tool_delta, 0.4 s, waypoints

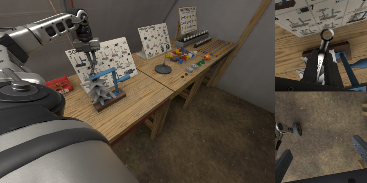R 489 208 -367, 0 100 0, 74 0 -68, 110. L -247 278 538, 0 100 0, 97 0 22, 12. Base. Head 43 43. Camera 1299, 0 68 73, 100 0 0

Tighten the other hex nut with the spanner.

R499501500 L506497499500500498488 B500500500 E500500
